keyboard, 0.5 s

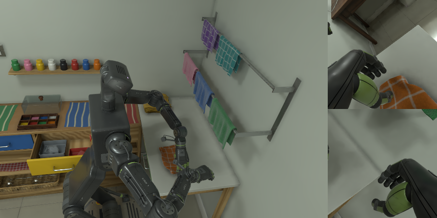R 308 1051 798, 25 95 19, 75 -32 58, 35, tips 15 22 124, 21 71 125, 4 71 125, -13 73 122, -28 75 109. L 191 1147 943, -1 100 10, -21 -10 97, 39, tips 15 -20 124, 21 -74 125, 4 -74 125, -13 -75 122, -28 -77 109. Base. Camera 1383, 6 60 79, 100 -10 0

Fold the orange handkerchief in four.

R> w1 e1 j1 x6 thumb 0 6 -1 index -1 -3 -1 ring 0 -2 0 little 0 -2 0 L> d1 r6 w19 k2 q6 x7 thumb 1 -7 -1 index 0 3 -1 middle 0 1 -1 ring 0 3 0 little 0 1 0
